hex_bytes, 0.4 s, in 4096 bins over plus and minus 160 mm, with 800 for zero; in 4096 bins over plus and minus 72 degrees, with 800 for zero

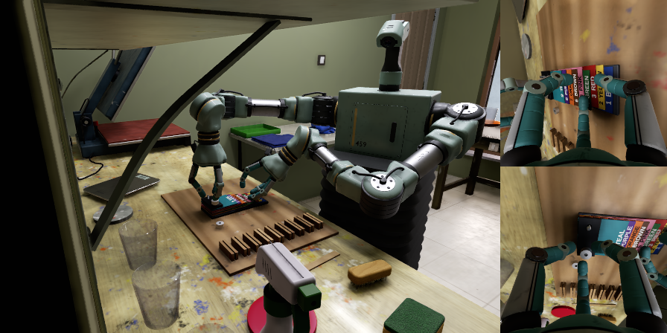R -116 365 845, -1 100 -1, 99 1 12, 31, tips 0 -22 147, 19 11 147, -23 11 147. L -4 398 935, -71 70 2, 46 45 76, 38, tips 0 27 147, 23 -13 146, -25 -14 147. Base. Camera 445, 0 32 95, 100 1 0

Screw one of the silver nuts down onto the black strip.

7FF8007F7800800800CB28008008008008008008117C27FE7F88037FF800800800B1680080080080080080082380C7F9800800800
